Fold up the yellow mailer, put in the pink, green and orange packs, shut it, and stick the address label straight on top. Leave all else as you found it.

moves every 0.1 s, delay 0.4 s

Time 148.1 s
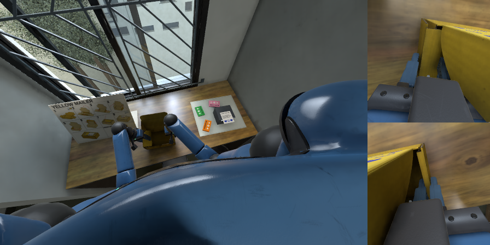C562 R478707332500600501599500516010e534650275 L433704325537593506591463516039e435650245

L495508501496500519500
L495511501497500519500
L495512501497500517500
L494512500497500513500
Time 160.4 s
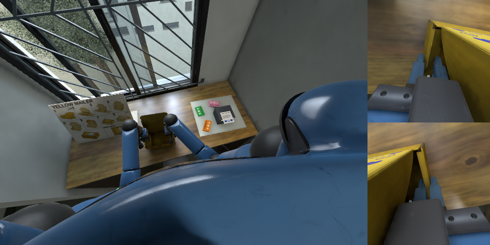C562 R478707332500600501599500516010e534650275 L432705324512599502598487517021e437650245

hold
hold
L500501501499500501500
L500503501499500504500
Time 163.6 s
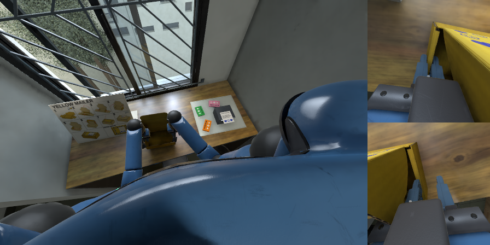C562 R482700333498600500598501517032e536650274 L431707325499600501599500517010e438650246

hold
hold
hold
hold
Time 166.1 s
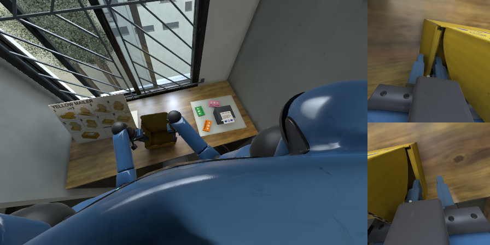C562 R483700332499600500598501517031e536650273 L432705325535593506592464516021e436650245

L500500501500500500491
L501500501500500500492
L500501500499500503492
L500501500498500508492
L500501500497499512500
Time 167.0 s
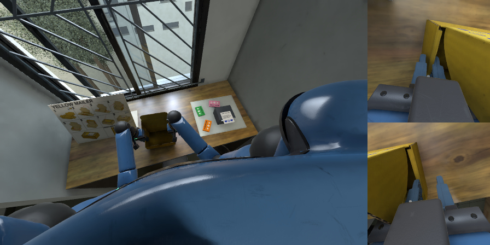C562 R483700332499600500598501517031e536650273 L432705325525597505595475516012e436650245

hold
hold
hold
L500508501499500500505
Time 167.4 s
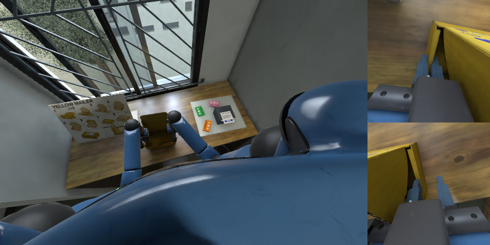C562 R483700332499600500598501517031e536650273 L431706325502600501599498517008e438650245

L499512502
L499514502
L499517502
L499518502
L499517502500500499505
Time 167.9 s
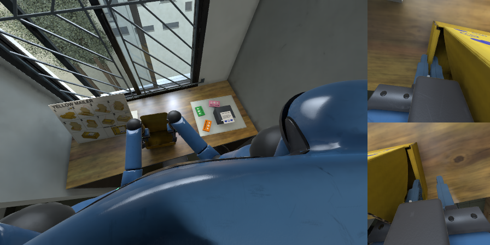C562 R483700333499600501598501517031e536650274 L431706325499600501599501517008e438650246

L499517502
hold
L499512502
L500509502
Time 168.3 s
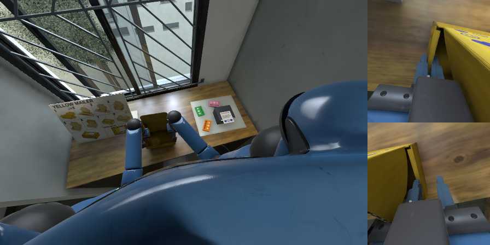C562 R482700333499600501599501517032e535650274 L431707326499600500599501517009e438650247

L500508502
hold
hold
L500508502499499500523
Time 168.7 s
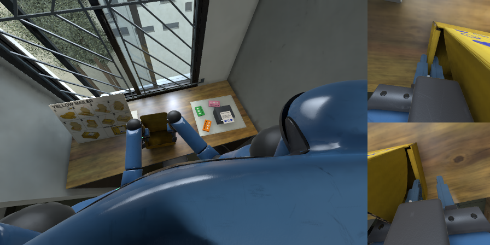C562 R482700333499600501599501517032e536650274 L431707325500600501599500517009e438650246

hold
hold
hold
hold
hold
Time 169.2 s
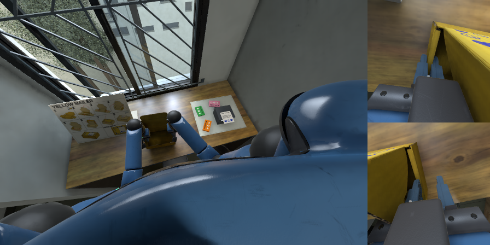C562 R483700333499600501599501517032e536650274 L431707325500600501599500517009e438650246

L499489500500500498500
L500468499501500495500
L496467498
L488486497499500501500
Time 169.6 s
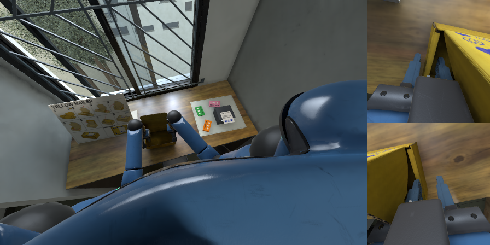C562 R483700332499600500599501517032e536650273 L431709325500600500599500517032e438650245

L488505498498500503500
L494513500499500503500
R501500501500500500500 L498514501
R501492502499500503500 L499514500
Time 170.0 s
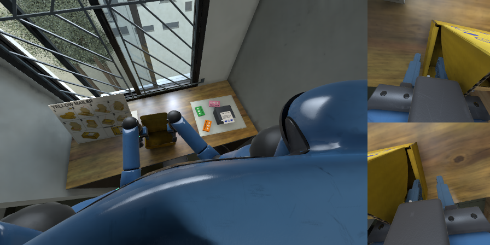C562 R483700332499600500599501517032e536650273 L431700325504600502598496517032e438650245

R511486501499497504540 L498507500500500499500
R529489497501490503540 L496493500500500497500
R540493501502486502540 L489484495503500498500
R542494514502485502540 L478483487508500502500
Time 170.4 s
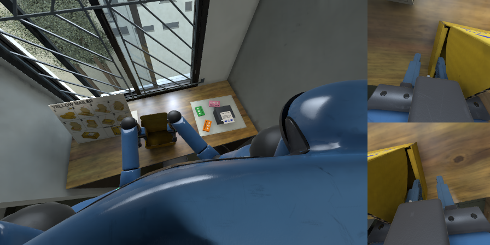C562 R483700333499600500599501517032e536650274 L427700324501600500599499517032e437650246

R539494525503484501540 L469487481512500505500
R535495533503484501533 L466488480513500506500
R532496538502485501500 L474491485510499505500
R531497540502485500500 L488497494
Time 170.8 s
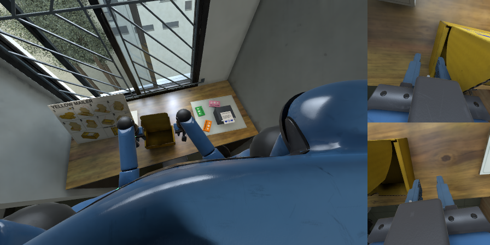C563 R494695331493600500595506529034e543651265 L426697322504600502598495517032e438650243

R531498540503485500500 L497500500
R532497540503485501500 L500501501500500501500
R532496539503484501500
R532496538503484501500
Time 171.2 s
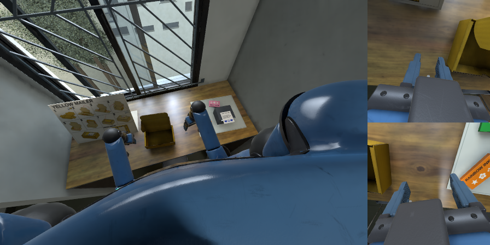C562 R510693345490599502586508551082e541651271 L412692316498598520599499517032e440651231

R532496538503485501500
R532496538503485501500
R531496538503485501500
R531496538502485501500 L500500500
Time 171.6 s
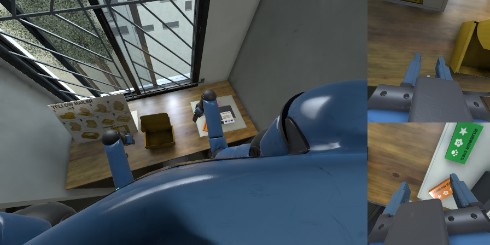C563 R524692361488599503571507570082e540649282 L412692315496598521598500517032e441650229

R532496538502485501500
R532496538503485501500
R530499536503485501500
R529506534503485501500
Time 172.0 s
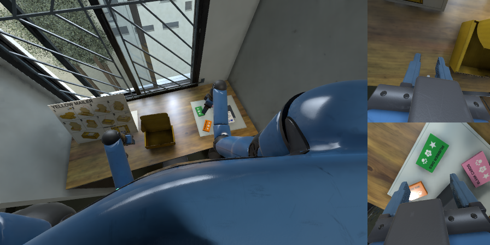C563 R538690378484599503552506585082e544645298 L412692315496598521598500517032e441650229

R522519526503485501500
R510536512503485501500
R502535502503489501500
R499518499502495500500
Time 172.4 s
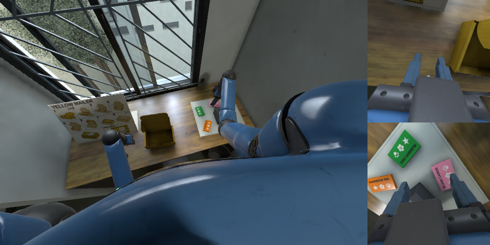C563 R551689393482598502533504594082e550636315 L412692315496598521598500517032e441650229

hold
hold
hold
hold
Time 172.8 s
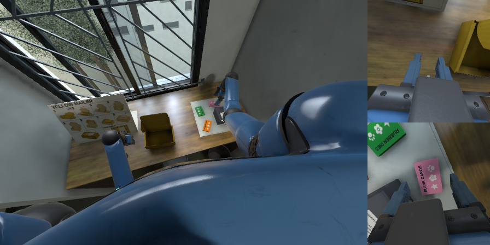C563 R558701401479598501510501600082e554629324 L411692315496598521598500517032e441650229

hold
R500500500 L500499499
hold
hold
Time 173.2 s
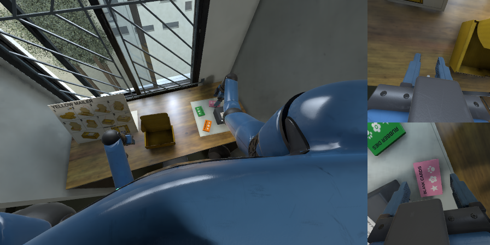C562 R558702401479598502509500600082e554629324 L412692315496598521598500517032e441650230

hold
R501512500
R501524500500501500500
R501524500
R501518500
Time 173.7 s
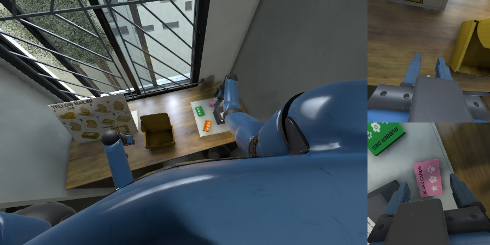C562 R558702401479598502509500600082e554629324 L412691315496598521598500517032e441650229

R500510499
hold
hold
R500501499500500500469
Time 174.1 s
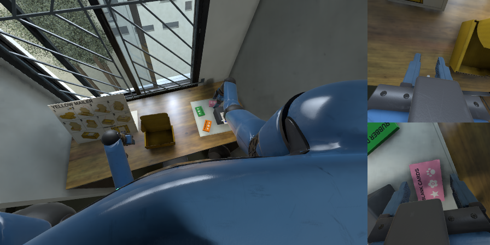C563 R559711401479598502510500600082e555626326 L412691315496598521598500517032e441650229

hold
hold
hold
hold
hold
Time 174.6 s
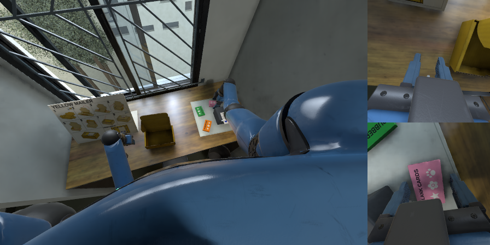C562 R559712401479598502510500600082e555626327 L412692315496598521598500517032e441650229

hold
hold
R500501501500500500491
hold
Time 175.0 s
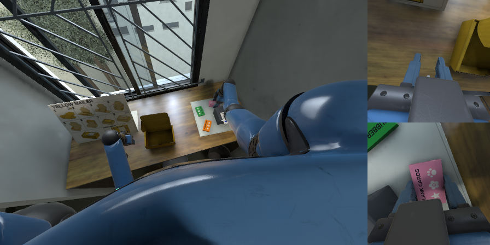C562 R559712401479598502510500600057e555626327 L412691315496598521598500517032e441650230

hold
hold
hold
hold
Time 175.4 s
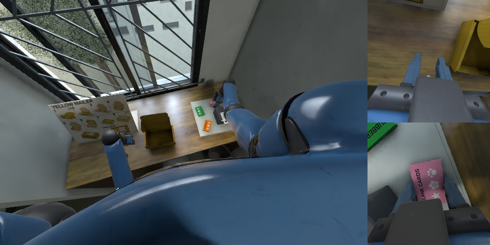C562 R559712401479598502510500600057e555626328 L412691315496598521598500517032e441650230

hold
R500482501500505500500
R500462501500509500500
R498452498500510500500
R496449495499511501500
R488462485499512501500
R476482471499512500500
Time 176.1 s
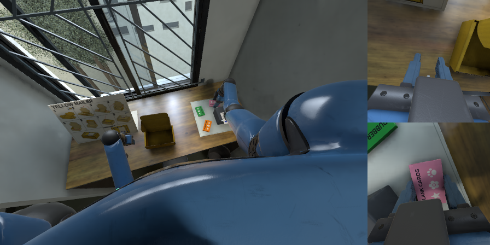C563 R559709401480598503513500599057e555627325 L412692315496598521598500517032e441650229

R468496462500512500500
R467501460500512500500
R466503459499512501500
R466503459499512501500
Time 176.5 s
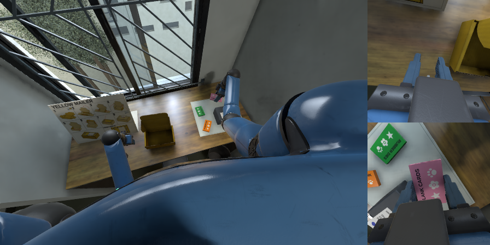C562 R556690399480598506530500596057e552635317 L412691315496598521598500517032e441650229

R467503459500512500500
R467504460500512500500
R467504460499512501500
R467503459499512501500
